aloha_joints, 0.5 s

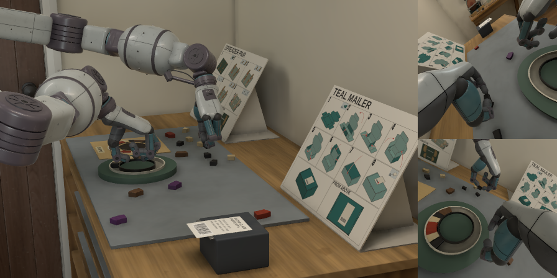R joints 73 34 -84 115 30 -80 83, 612 25 956, 0 9 -100, 100 3 0, 13, tips 24 34 133, 26 82 136, 9 54 92. L joints 85 33 -84 64 107 -59 -56, 820 138 960, 0 5 -100, -22 97 5, 7, tips 24 -37 133, 27 -74 136, 9 -55 81. Torso joints 555. Base. Camera 610 -1756 1506, 11 96 -27, 99 -12 -2
[1.475, 0.570, -1.470, 1.114, 1.865, -1.031, -0.970, 0.06, 0.024, -0.037, 0.133, 0.027, -0.074, 0.136, 0.009, -0.055, 0.081, 1.279, 0.592, -1.468, 2.013, 0.529, -1.390, 1.454, 0.11, 0.024, 0.034, 0.133, 0.026, 0.082, 0.136, 0.009, 0.054, 0.092, 0.555, 0.000, 0.000, 0.000]

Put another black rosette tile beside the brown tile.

[1.464, 0.627, -1.466, 1.261, 1.924, -1.319, -1.405, 0.00, 0.024, -0.041, 0.132, 0.028, -0.070, 0.134, 0.009, -0.055, 0.081, 1.214, 0.579, -1.406, 2.031, 0.491, -1.845, 1.873, 0.11, 0.024, 0.034, 0.133, 0.026, 0.082, 0.135, 0.009, 0.054, 0.092, 0.554, 0.000, 0.000, 0.000]
